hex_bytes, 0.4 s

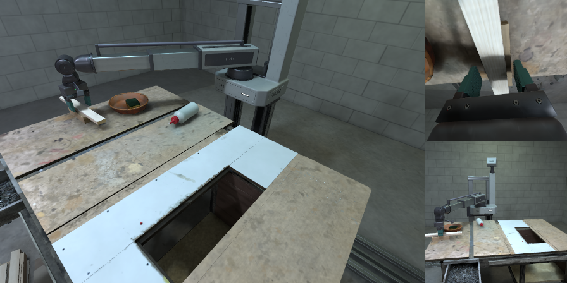R -579 493 882, 0 100 0, -61 0 -80, 63. Camera 552, 4 60 80, 100 -6 0

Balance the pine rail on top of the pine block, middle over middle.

7FF7FD5E9800800800551
